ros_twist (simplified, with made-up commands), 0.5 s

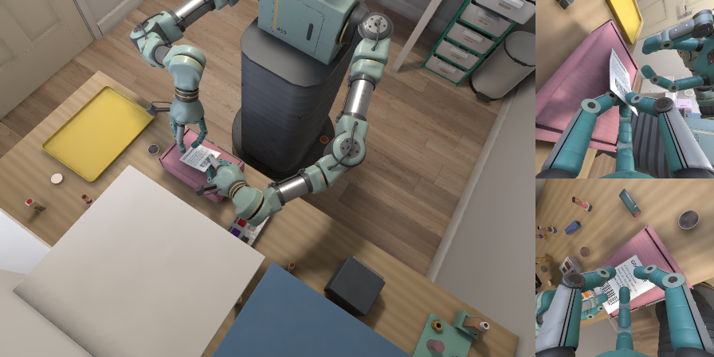R 574 -68 141, 44 16 -88, -83 -31 -47, 30, tips 0 -23 147, 20 12 146, -20 11 147. L 568 18 113, -32 -82 -47, -3 -49 87, 0, tips 0 9 146, 6 -3 146, -6 -3 146. Base. Camera 872 332 1035, -35 -15 -92, -54 84 7

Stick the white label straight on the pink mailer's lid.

right_twist: {linear: {x: 0.001, y: 0.036, z: -0.051}, angular: {x: 0.00, y: 0.00, z: 0.00}}
right_gripper: {position: 0.030}
right_thumb: {thumb_x: 0.000, thumb_y: 0.000, thumb_z: 0.000}
right_index: {index_x: 0.000, index_y: 0.000, index_z: 0.000}
right_middle: {middle_x: 0.000, middle_y: 0.000, middle_z: 0.000}
left_twist: {linear: {x: 0.000, y: 0.007, z: -0.033}, angular: {x: 0.46, y: 0.00, z: 0.00}}
left_gripper: {position: 0.000}
left_thumb: {thumb_x: 0.000, thumb_y: 0.000, thumb_z: 0.000}
left_index: {index_x: 0.000, index_y: 0.000, index_z: 0.000}
left_middle: {middle_x: 0.000, middle_y: 0.000, middle_z: 0.000}
cmd_vel: {linear: {x: 0.000, y: 0.000}, angular: {z: 0.000}}
